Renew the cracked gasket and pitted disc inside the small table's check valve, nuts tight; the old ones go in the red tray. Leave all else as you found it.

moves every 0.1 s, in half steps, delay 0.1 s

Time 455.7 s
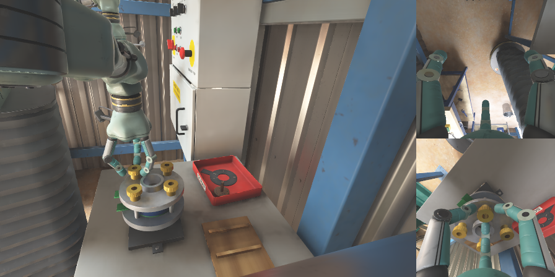C526 R460575361500600500575500566038t500473646i523514646m477513646e460499293 L408533487500600500571500429142t500582647i571459647m429459647e344483516

hold
hold
hold
hold
R498498500500502500500t500503500i497498500m503498500
R498498500500506500500t500504500i496498500m504498500
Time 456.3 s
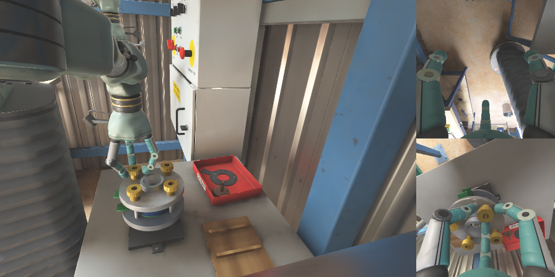C526 R460575361500600500555500583038t500473646i523514646m477513646e460498293 L408533487500600500571500429142t500582647i571459647m429459647e344483516

R498498500500514500500t500504500i496498500
R498498498500530500500t500504500i496498500m504498500
R498498498500570500500t500504500i496498500m504498500
R498498498500610500500t500501499i498499499m502498499
R496498501500638500500t500506497i491495496m508494496e504512501
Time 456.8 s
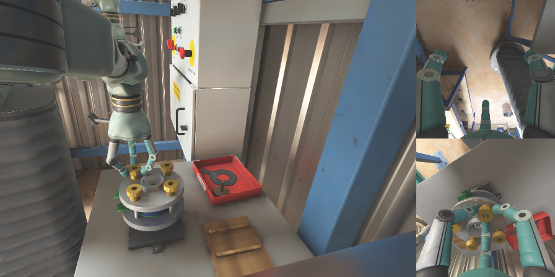C526 R460575361500600500568500573029t500477647i519511647m481512647e460499293 L408533487500600500571500429142t500582647i571459647m429459647e344483516

R496498501500652500500t500511495i486492492m514490492
R496498501500656500500t500512495i484491492m515490492
R496496499500658500500t500513495i483491491m517489491
R496496499500658500500t500513494i483490491m517489490
R496496499500658500500e502514500
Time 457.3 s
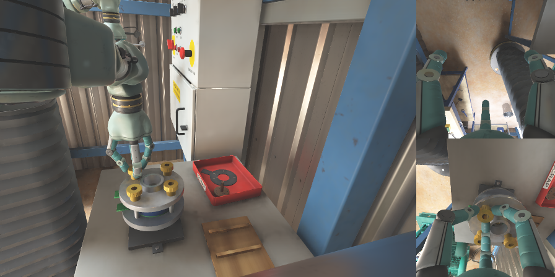C526 R460576361500600500598500481026t500479646i518510646m482511646e460502292 L408533487500600500571500429142t500582647i571459647m429459647e344483517

R496496501500658500500
R496496501500660500500
R496496501500660500500
R496496501500660500500e502512500
R496496501500658500500
